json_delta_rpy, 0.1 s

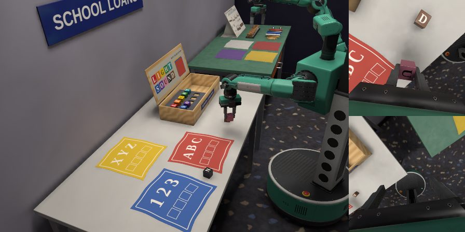R 577 -31 432, 0 0 -100, 0 -100 0, 110. L 244 615 113, 0 -1 -100, -54 -84 1, 34. Base. Camera -660 1674 961, 69 -51 -52, -63 -77 -7

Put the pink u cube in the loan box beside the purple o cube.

{"left": {"position": {"x": 9.1, "y": 0.1, "z": 5.6}, "rotation": {"roll": -0.1, "pitch": 0.1, "yaw": 4.2}, "grip": 0.24}}
